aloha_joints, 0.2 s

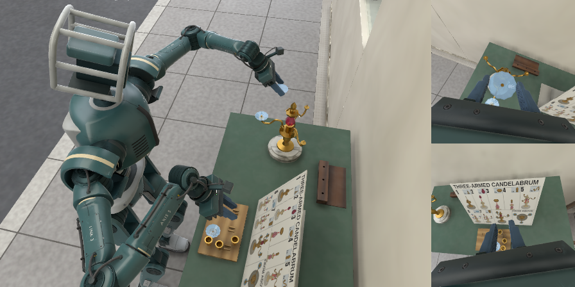R joints 93 66 -75 133 72 -82 -120, 441 -219 373, 59 9 -80, 14 -99 -2, 25. L joints 87 68 -74 106 -115 74 43, 560 356 366, 63 6 -77, 8 -100 -1, 57. Torso joints 486. Base. Camera 485 -722 1254, -11 64 -76, 99 15 -2
[1.512, 1.182, -1.289, 1.842, -2.001, 1.284, 0.756, 0.52, 1.623, 1.153, -1.312, 2.324, 1.253, -1.438, -2.098, 0.23, 0.486, 0.000, 0.000, 0.000]

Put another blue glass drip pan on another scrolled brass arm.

[1.512, 1.183, -1.288, 1.846, -2.003, 1.285, 0.759, 0.43, 1.623, 1.156, -1.311, 2.325, 1.255, -1.438, -2.099, 0.23, 0.486, 0.017, 0.019, -0.106]
